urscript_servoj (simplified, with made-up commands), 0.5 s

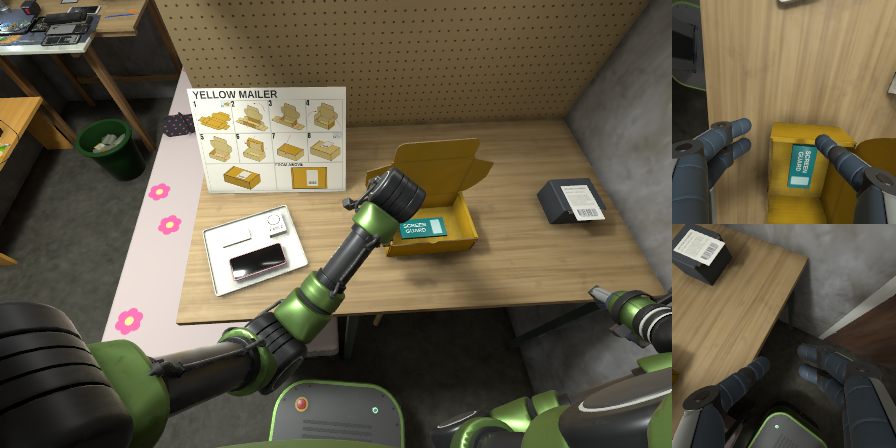R joints 66 -8 136 48 -105 87, 319 -518 192, 31 -38 -87, -78 -63 0, 30, tips 0 -24 145, 12 22 146, -12 23 146. L joints -39 17 102 -29 -90 -139, 513 -65 145, 1 0 -100, 99 16 1, 67, tips 0 42 145, 12 -42 146, -12 -42 146. Torso joints 639. Base. Camera 100 3 829, 51 4 -86, 7 -100 0
right: servoj([1.1493, -0.1328, 2.3751, 0.8343, -1.8309, 1.5250])
right: rq_move(195)
right: set_thumb([0.000, -0.024, 0.145])
right: set_index([0.012, 0.022, 0.146])
right: set_middle([-0.012, 0.023, 0.146])
left: servoj([-0.6875, 0.3033, 1.7786, -0.5061, -1.5662, -2.4210])
left: rq_move(120)
left: set_thumb([0.000, 0.042, 0.145])
left: set_index([0.012, -0.042, 0.146])
left: set_middle([-0.012, -0.042, 0.146])
set_torso([0.639])
set_base([0.000, 0.000, 0.0000])

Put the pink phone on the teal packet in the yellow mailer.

right: servoj([1.1491, -0.1323, 2.3738, 0.8335, -1.8302, 1.5245])
right: set_index([0.012, 0.023, 0.146])
left: servoj([-0.4354, 0.0521, 2.1061, -0.4428, -1.5931, -2.5553])
left: set_thumb([0.000, 0.041, 0.145])
set_base([0.000, 0.000, 0.0002])
